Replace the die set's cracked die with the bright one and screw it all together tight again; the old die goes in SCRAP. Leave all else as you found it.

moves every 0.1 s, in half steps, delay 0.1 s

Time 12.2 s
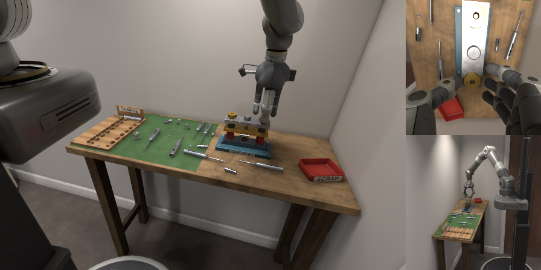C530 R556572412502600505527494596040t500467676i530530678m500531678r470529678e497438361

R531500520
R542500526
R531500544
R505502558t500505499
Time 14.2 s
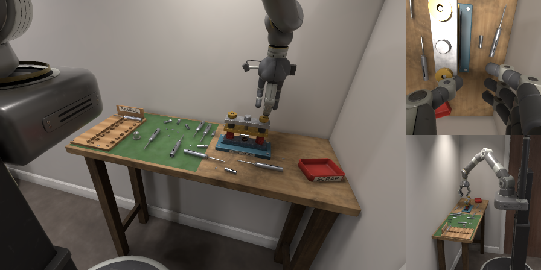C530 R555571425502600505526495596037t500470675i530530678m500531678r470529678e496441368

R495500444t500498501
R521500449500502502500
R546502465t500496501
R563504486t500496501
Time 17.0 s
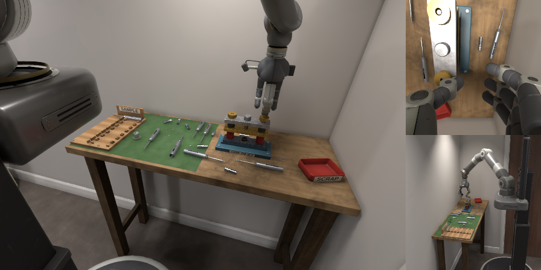C530 R554571425502600505527495596036t500471676i530530678m500531678r470529678e496441367

R483500451t500498500
R509500449t500495501
R535500454t500492501
R559502473t500491502
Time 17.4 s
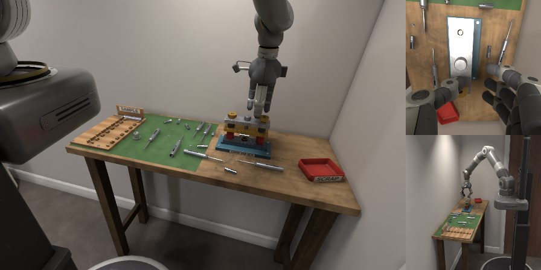C530 R553570416502600505528495596036t500471675i530530678m500531678r470529678e496438362

R564508498t500493502
R544508530
R519506551
R491500555t500501500
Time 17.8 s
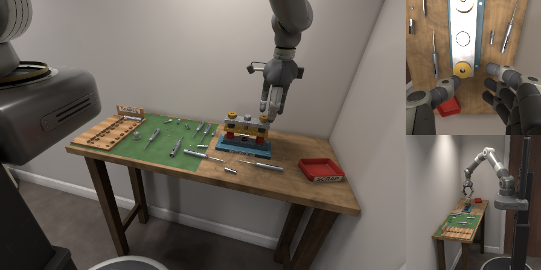C530 R563571417501600505528495596045t500462677i530530678m500531678r470529678e500444365

R465502550t500505499
R438504532t500505499
R422506504t500502500
R450500467t500497501
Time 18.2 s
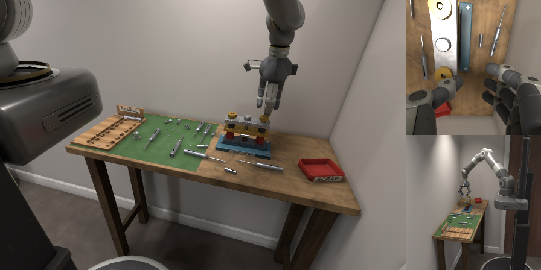C530 R554571425502600505526495596037t500470675i530530678m500531678r470529678e496441368

R483500447
R513500449
R536502458
R555500479t500497501
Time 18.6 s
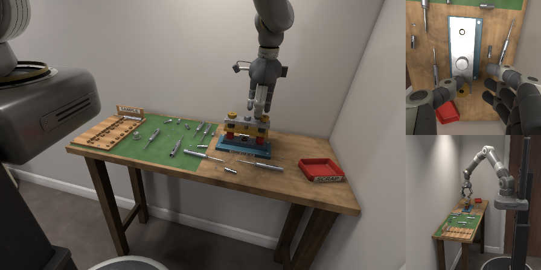C530 R552570416502600505528495596040t500467676i530530678m500531678r470529678e496438362

R558504505
R540504534t500502500
R519500551
R491500557t500504499
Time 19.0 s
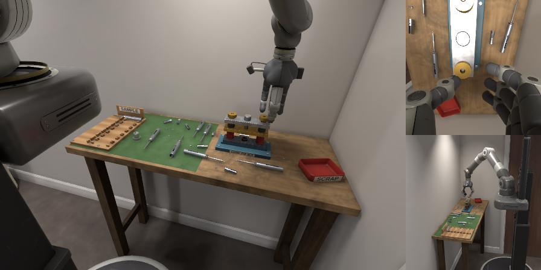C530 R564570419502600505527495596043t500465677i530530678m500531678r470529678e500444365

R465502548t500504499
R443502525
R444500493
R462500466
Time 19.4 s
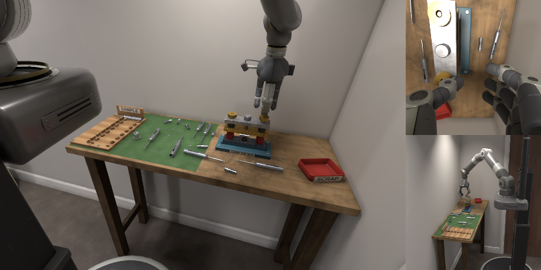C530 R556571425502600505527495596037t500471675i530530678m500531678r470529678e496441368

R483500451t500497501
R511500449t500495501
R533502454t500495502
R528506468494498502500t500496501
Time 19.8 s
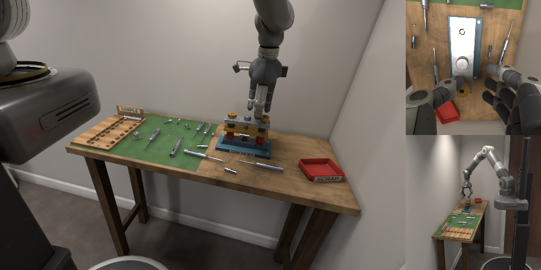C530 R553570415502600505528495596040t500467676i530530678m500531678r470529678e496437363

R511512481490498505500t500499501
R498508494t500501500
hold
Rt500502499
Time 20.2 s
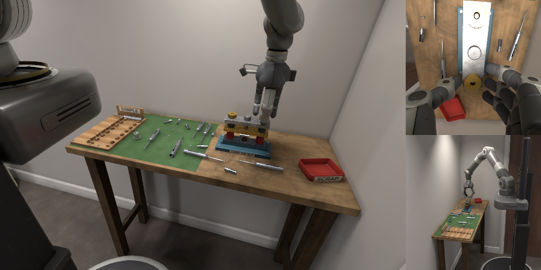C530 R555572412500600501527499596041t500466677i530530678m500531678r470529678e497439363

hold
Rt500505499i500496500m500496500r500496500
Rt500512500i500489500m500488500r500489500
Rt500503500i500499500m500499500r500499500
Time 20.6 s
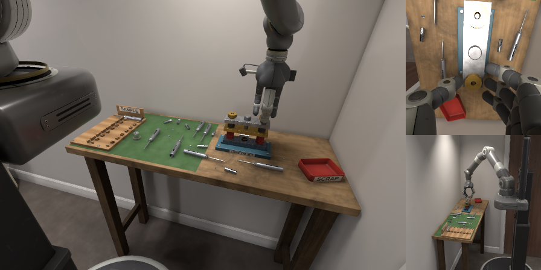C530 R555572412500600501527499596032t500471676i530527678m500527678r470526678e497439363

Rt500502500i500498500m500498500r500498500
Rt500501500i500499500m500499500r500499500
Rt500505499i500497500m500496500r500497500
Rt500507498i500496499m500495499r500496499
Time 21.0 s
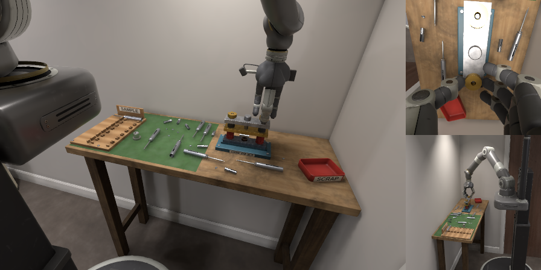C530 R555572412500600501527499596029t500473676i530524678m500525678r470523678e497439363

Rt500509498i500496499m500495499r500496499
R500500500498498500500m500495498
R500498500498486500500m500494499e506502492
R500496502500470500500i500498500m500493498r500498500
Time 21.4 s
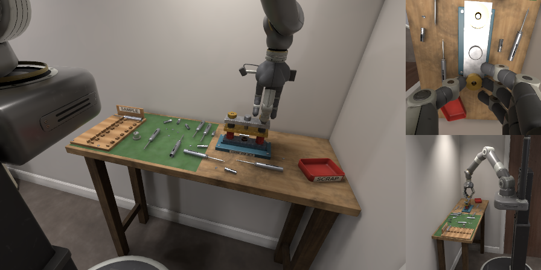C530 R555572411500600500525500597027t500475676i530521677m500526678r470520677e497439363

R500492500502464500500
R502484502500466500500
R512474501500478500500t500507498i500499500m500491498r500499500
R526472501
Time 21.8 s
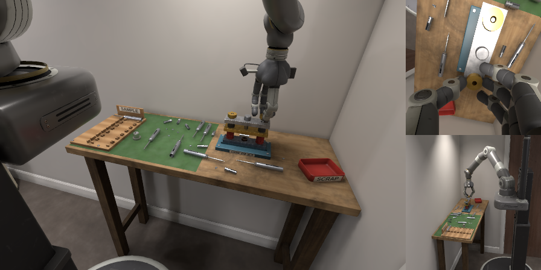C530 R556569412500600500501500600027t500476676i530519677m500526679r470518677e498439360

R552490499i500499500r500499500
R572514500
R582536501m500489497
R584550501
